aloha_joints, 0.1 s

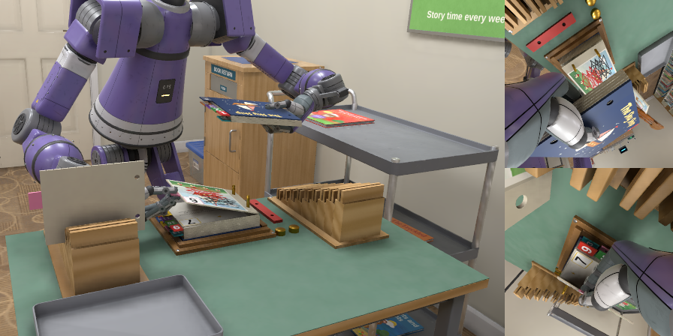R joints 1 27 14 106 96 -75 96, 358 -187 108, 35 91 22, 8 21 -97, 2, tips 15 37 125, 19 53 126, 4 55 125, -13 52 124. L joints 39 54 -23 112 122 -74 107, 365 93 269, -18 -94 28, 6 28 96, 12, tips 16 -35 124, 21 -62 125, 4 -62 124, -12 -60 122. Torso joints 457. Base. Camera 1276 -798 538, -70 65 -31, 67 74 4
[0.673, 0.945, -0.404, 1.961, 2.128, -1.293, 1.861, 0.13, 0.016, -0.035, 0.124, 0.021, -0.062, 0.125, 0.004, -0.062, 0.124, -0.012, -0.060, 0.122, 0.025, 0.478, 0.245, 1.845, 1.670, -1.306, 1.670, 0.02, 0.015, 0.037, 0.125, 0.019, 0.053, 0.126, 0.004, 0.055, 0.125, -0.013, 0.052, 0.124, 0.457, 0.000, 0.000, 0.000]

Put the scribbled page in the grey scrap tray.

[0.670, 0.945, -0.402, 1.963, 2.132, -1.291, 1.860, 0.00, 0.015, -0.062, 0.112, 0.020, -0.045, 0.119, 0.004, -0.054, 0.121, -0.012, -0.054, 0.120, 0.022, 0.474, 0.251, 1.837, 1.689, -1.313, 1.663, 0.00, 0.016, 0.062, 0.115, 0.019, 0.038, 0.121, 0.004, 0.048, 0.122, -0.012, 0.045, 0.120, 0.457, 0.000, 0.000, 0.000]
